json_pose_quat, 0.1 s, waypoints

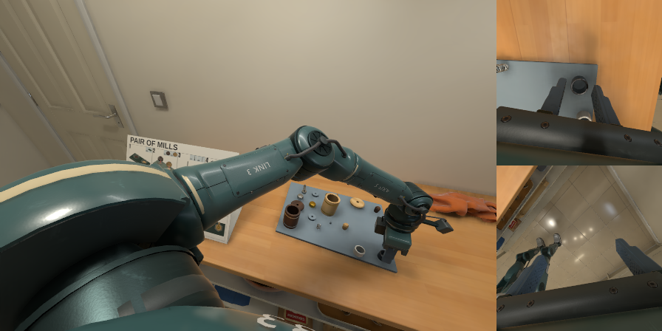R 390 -546 1253, 0 0 -100, 0 -100 0, 110. L 571 -17 924, 5 -17 -98, -97 -26 0, 42. Base. Head 47 37. Camera 89 64 1444, 55 58 -60, 73 -68 0
{"right": {"position": [0.390, -0.546, 1.253], "rotation": [0.000, -1.000, 0.000, 0.000], "gripper": 0.110}, "left": {"position": [0.571, -0.017, 0.924], "rotation": [0.053, 0.789, -0.608, 0.070], "gripper": 0.042}, "base": [0.000, 0.000, 0.000], "head": [0.819, 0.645]}

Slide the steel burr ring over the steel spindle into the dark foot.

{"right": {"position": [0.390, -0.546, 1.254]}, "left": {"position": [0.571, -0.017, 0.916], "rotation": [0.053, 0.790, -0.606, 0.070]}, "base": [0.000, 0.000, 0.001], "head": [0.804, 0.640]}
